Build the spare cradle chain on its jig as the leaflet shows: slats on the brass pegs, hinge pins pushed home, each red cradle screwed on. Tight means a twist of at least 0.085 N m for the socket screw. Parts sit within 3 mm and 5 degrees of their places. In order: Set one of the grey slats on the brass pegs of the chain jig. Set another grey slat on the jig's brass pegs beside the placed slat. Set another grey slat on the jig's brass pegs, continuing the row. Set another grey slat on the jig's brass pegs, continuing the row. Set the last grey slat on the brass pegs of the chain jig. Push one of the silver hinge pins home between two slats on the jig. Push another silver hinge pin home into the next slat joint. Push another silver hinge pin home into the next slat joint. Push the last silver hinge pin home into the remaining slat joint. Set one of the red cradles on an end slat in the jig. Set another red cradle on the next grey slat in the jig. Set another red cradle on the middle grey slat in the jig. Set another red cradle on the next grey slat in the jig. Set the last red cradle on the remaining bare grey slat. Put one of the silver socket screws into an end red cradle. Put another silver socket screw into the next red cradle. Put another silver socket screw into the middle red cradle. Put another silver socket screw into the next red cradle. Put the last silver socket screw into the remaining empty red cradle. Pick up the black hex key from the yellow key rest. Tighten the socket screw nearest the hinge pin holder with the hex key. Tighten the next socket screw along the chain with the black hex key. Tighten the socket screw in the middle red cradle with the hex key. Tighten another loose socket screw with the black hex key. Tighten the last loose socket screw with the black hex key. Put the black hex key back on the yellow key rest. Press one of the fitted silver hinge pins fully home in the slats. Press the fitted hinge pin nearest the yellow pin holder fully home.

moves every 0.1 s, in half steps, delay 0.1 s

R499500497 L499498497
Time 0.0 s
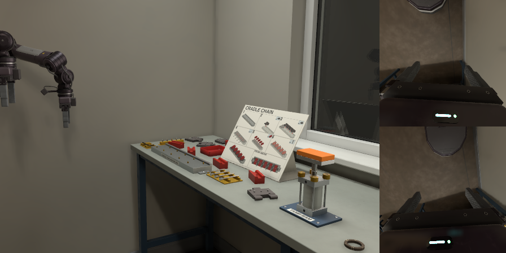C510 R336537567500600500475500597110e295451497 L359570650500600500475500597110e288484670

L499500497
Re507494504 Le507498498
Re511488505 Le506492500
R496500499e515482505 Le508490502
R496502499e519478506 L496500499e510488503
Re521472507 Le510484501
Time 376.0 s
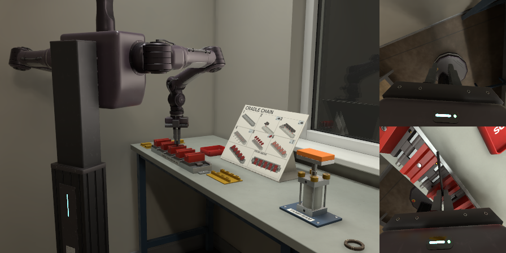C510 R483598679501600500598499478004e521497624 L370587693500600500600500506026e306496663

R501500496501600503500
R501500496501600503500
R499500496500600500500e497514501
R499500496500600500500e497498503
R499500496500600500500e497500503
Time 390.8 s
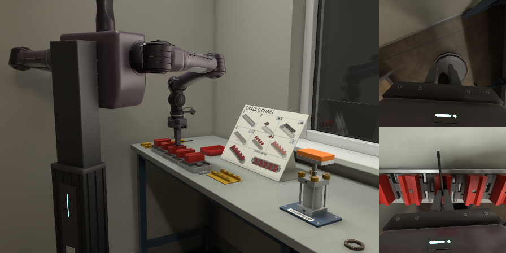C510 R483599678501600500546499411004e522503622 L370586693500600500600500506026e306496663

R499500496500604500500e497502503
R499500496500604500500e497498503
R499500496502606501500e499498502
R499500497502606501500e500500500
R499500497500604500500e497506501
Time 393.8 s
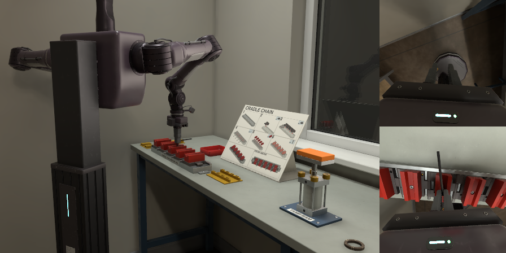C510 R483597678501600500570500428004e517485626 L369587693500600500600500506026e306496663

R499500497500396500500e490488505
R499498497500396500500e500500500
R499498497500396500500e502508501
R499500497500396500500e497502503
R499500497500396500500e500500500
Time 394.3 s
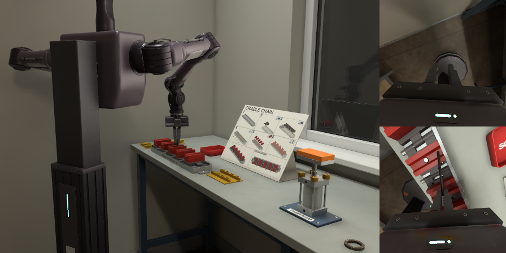C510 R482597679501600501598499520004e515483627 L369586693500600500600500506026e306496663

R497498495499396502500e500500500
R497498495499396502500e500500500
R499498496500396500500e497502503
R499500496500396500500e499504502
R499500496500400500500e499504502
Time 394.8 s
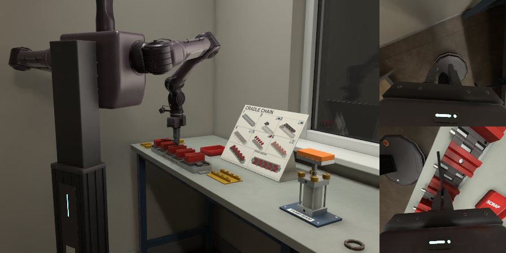C510 R482597678500600500546500589004e515482627 L369587693500600500600500506026e306496663

R501500496500422500500e503504499
R501498496500448500500
R501498496500474500500
hold
hold
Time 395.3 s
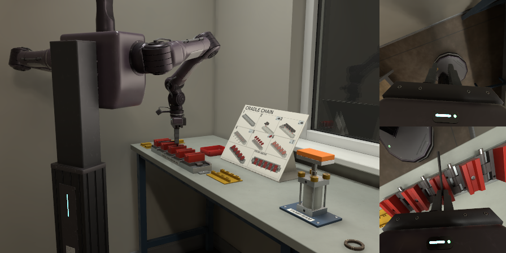C510 R482597678499600500485500599004e515482627 L369587693500600500600500506026e306496663

R499500497
hold
R501502496
R501504496
R501506496
R501506498
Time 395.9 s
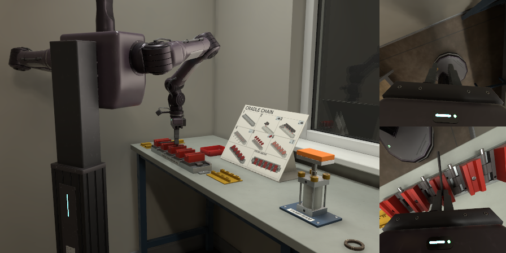C510 R482598678499600500485500599004e515483627 L369587693500600500600500506026e306496663

hold
hold
R501500498500544500500
R501500498502588501500
R501498498502604501500
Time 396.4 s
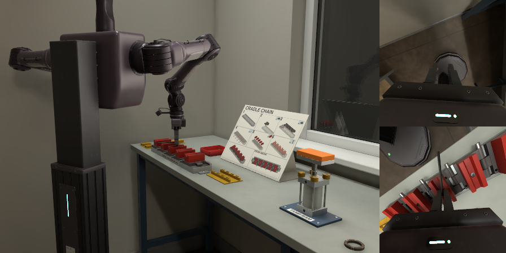C510 R482599678500600500508500600004e515485627 L369587693500600500600500506026e306496663

R501498498500604500500
R503498499500604500500
R503498499500604500500
R503498499500604500500
R503500499500604500500
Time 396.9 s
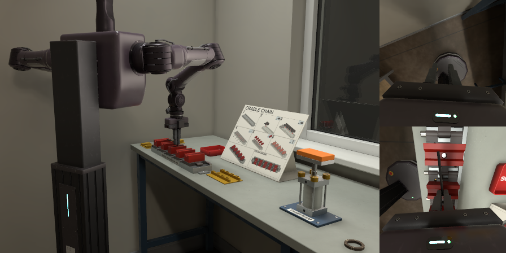C510 R482599679500600500588500548004e520493625 L369587693500600500600500506026e306496663

R503500497502606501500
R503500497502604501500
R501500496500604500500e501522496
R501500496500604500500
R501500496500604500500e497516501
